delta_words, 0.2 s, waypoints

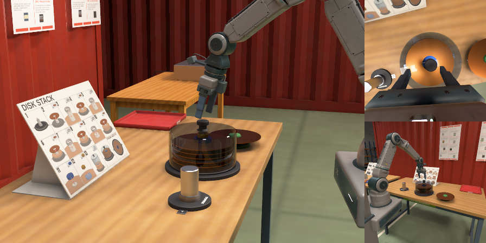R 69 351 1539, -23 97 11, 42 0 91, 76. Base. Camera 547, 0 24 97, 100 0 0

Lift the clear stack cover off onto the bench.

R down 16 away 14 tipaway 0 open 1 B500500500
